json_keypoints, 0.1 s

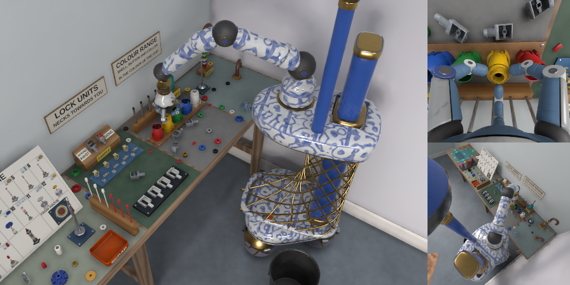R 596 161 81, 1 1 -100, 72 70 1, 41, tips 0 -29 132, 25 14 132, -24 14 132. Base. Camera -87 1408 1376, 24 -65 -72, -94 -34 0
{"arm": {"points": [595.0, 160.1, 201.1, 574.3, 139.6, 80.8, 618.0, 181.9, 81.4], "thumb": [0.0, -28.9, 132.0], "index": [24.6, 13.7, 132.2], "middle": [-24.5, 14.0, 132.3]}, "base": [0.0, 0.0, 0.000]}

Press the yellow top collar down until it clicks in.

{"arm": {"points": [594.1, 160.1, 211.8, 573.3, 139.4, 91.5, 617.3, 182.1, 92.1], "thumb": [0.0, -28.4, 132.0], "index": [24.6, 14.7, 132.2], "middle": [-24.7, 14.3, 132.3]}}
